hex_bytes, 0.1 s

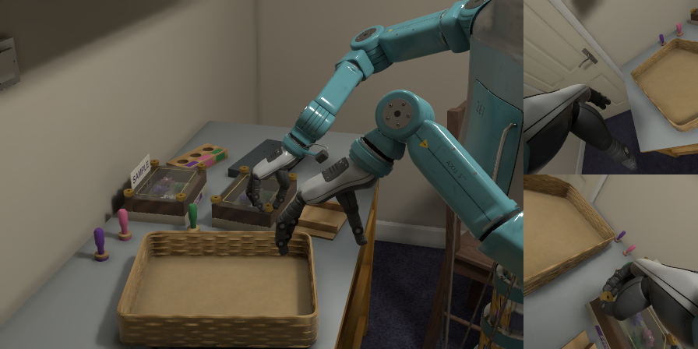R 14 685 1316, 0 100 0, -99 0 -11, 17, tips 16 33 123, 24 64 126, 6 66 125. L 88 491 828, 0 100 0, 99 0 10, 96, tips 15 12 123, 21 -106 124, 4 -106 125. Base. Camera 1547, 0 42 91, 100 1 0

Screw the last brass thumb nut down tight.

8028058007FD7FE8A1FB4800800800800800800800800800800800800800800800000800800800800800800800800800800800800
